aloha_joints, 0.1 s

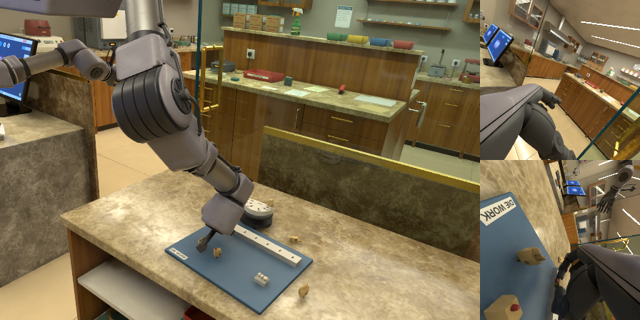R joints -38 33 88 129 -30 -164, 215 -340 38, 64 -9 -76, 32 93 16, 3, tips 15 33 108, 22 57 110, 5 44 65, -12 42 58, -27 39 53. L joints -28 10 132 156 41 -75, 423 217 310, 80 -37 -47, -43 -90 -3, 96, tips 15 12 123, 26 -105 124, 5 -106 125, -16 -106 122, -40 -102 103. Torso joints 727. Base. Camera -473 -778 580, 79 47 -39, 54 -84 9
[-0.487, 0.173, 2.305, 2.729, 0.718, -1.312, 1.00, 0.015, 0.012, 0.123, 0.026, -0.105, 0.124, 0.005, -0.106, 0.125, -0.016, -0.106, 0.122, -0.040, -0.102, 0.103, -0.668, 0.575, 1.543, 2.253, -0.529, -2.857, 0.03, 0.015, 0.033, 0.108, 0.022, 0.057, 0.110, 0.005, 0.044, 0.065, -0.012, 0.042, 0.058, -0.027, 0.039, 0.053, 0.727, 0.000, 0.000, 0.000]

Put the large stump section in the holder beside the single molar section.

[-0.487, 0.173, 2.305, 2.728, 0.718, -1.312, 1.00, 0.015, 0.012, 0.123, 0.026, -0.105, 0.124, 0.005, -0.106, 0.125, -0.016, -0.106, 0.122, -0.040, -0.102, 0.103, -0.713, 0.623, 1.618, 2.113, -0.513, -2.794, 0.00, 0.016, 0.036, 0.107, 0.022, 0.054, 0.108, 0.005, 0.044, 0.065, -0.012, 0.042, 0.058, -0.027, 0.039, 0.053, 0.727, 0.000, 0.000, 0.000]
